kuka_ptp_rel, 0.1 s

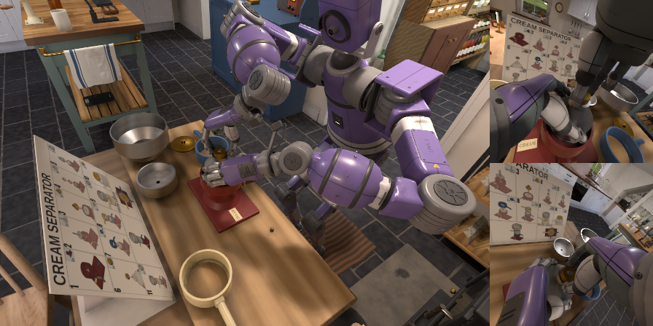R joints 151 1 -106 82 90 -102 124, 541 27 213, 0 0 -100, 64 -77 0, 34, tips 15 22 124, 25 71 126, 6 71 125, -10 40 63. L joints 110 56 -81 119 59 -35 93, 542 31 161, 0 -79 -62, -100 0 -1, 83, tips 16 3 125, 22 -94 126, 4 -96 125, -12 -92 122. Torso joints 336. Base. Camera 788 495 667, -41 -60 -69, -84 54 4

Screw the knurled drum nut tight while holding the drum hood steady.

R: GRIP(34.2)
R: SET_ring({ring_x 0.0, ring_y -0.2, ring_z 1.2})
L: GRIP(67.8)
